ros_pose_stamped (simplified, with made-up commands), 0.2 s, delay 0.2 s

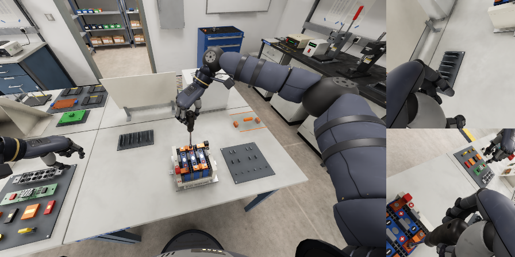R 515 -12 304, 1 -1 -100, -48 88 -2, 26, tips 15 24 124, 24 66 125, 6 65 125, -10 40 60, -21 40 54. L 389 401 243, 0 0 -100, -82 58 0, 19, tips 15 -23 125, 16 -70 125, 6 -43 74, -10 -40 66, -21 -39 59. Base. Camera 129 -4 675, 67 -4 -74, -5 -100 0
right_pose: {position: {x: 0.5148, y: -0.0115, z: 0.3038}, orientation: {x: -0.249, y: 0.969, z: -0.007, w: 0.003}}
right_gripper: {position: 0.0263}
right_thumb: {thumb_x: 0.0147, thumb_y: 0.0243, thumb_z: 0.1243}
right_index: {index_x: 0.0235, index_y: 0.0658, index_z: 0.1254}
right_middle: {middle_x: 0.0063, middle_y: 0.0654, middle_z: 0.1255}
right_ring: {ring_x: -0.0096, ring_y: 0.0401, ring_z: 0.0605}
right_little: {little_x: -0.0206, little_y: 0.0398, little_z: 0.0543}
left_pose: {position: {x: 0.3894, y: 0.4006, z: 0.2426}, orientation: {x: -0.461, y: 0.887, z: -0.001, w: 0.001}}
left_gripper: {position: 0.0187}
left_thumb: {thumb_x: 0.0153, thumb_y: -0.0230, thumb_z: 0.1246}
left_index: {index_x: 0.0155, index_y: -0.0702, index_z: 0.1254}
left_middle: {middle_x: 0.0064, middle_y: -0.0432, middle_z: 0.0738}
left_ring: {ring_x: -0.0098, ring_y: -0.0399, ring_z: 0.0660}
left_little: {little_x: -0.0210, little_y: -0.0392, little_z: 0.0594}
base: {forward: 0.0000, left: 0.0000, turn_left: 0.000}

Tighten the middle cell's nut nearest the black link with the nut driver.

right_pose: {position: {x: 0.5146, y: -0.0115, z: 0.3037}, orientation: {x: 0.134, y: 0.991, z: -0.002, w: 0.006}}
right_gripper: {position: 0.0111}
right_thumb: {thumb_x: 0.0168, thumb_y: 0.0444, thumb_z: 0.1193}
right_index: {index_x: 0.0225, index_y: 0.0573, index_z: 0.1229}
right_middle: {middle_x: 0.0060, middle_y: 0.0556, middle_z: 0.1216}
right_ring: {ring_x: -0.0096, ring_y: 0.0406, ring_z: 0.0578}
right_little: {little_x: -0.0210, little_y: 0.0406, little_z: 0.0514}
left_pose: {position: {x: 0.3896, y: 0.4006, z: 0.2427}, orientation: {x: -0.461, y: 0.887, z: -0.001, w: 0.001}}
left_gripper: {position: 0.0186}
left_thumb: {thumb_x: 0.0157, thumb_y: -0.0233, thumb_z: 0.1246}
left_index: {index_x: 0.0154, index_y: -0.0699, index_z: 0.1254}
left_middle: {middle_x: 0.0064, middle_y: -0.0437, middle_z: 0.0739}
left_ring: {ring_x: -0.0099, ring_y: -0.0398, ring_z: 0.0660}
left_little: {little_x: -0.0207, little_y: -0.0392, little_z: 0.0594}
base: {forward: 0.0001, left: 0.0000, turn_left: 0.000}
